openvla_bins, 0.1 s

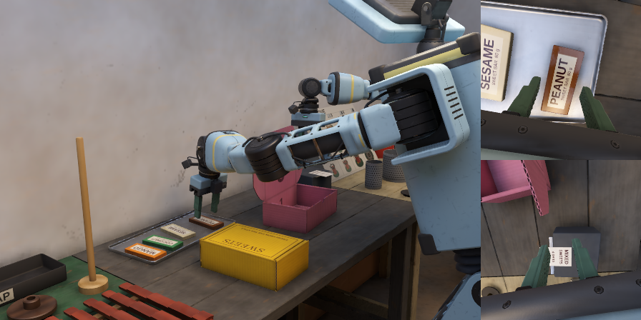R 235 -45 1811, -3 99 11, -84 -8 53, 33. L -105 157 1575, -11 93 35, 69 -18 70, 58. Base. Camera 572, -2 -97 -24

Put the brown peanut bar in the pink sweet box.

128 128 128 128 128 128 76 128 134 130 128 128 128 134 128 128 128
